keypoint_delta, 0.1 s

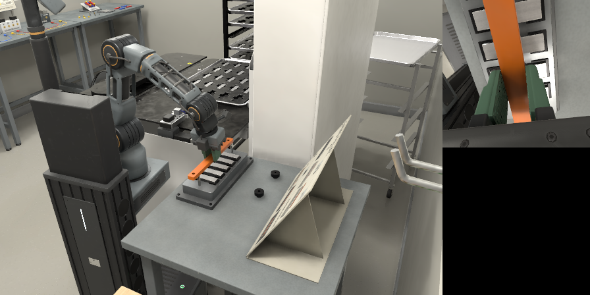R -48 645 1100, 12 97 21, 88 -1 -47, 24. Base. Camera 1660, -1 49 87, 100 3 0

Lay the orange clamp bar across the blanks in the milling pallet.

R508500516512500496487501509 B500500500
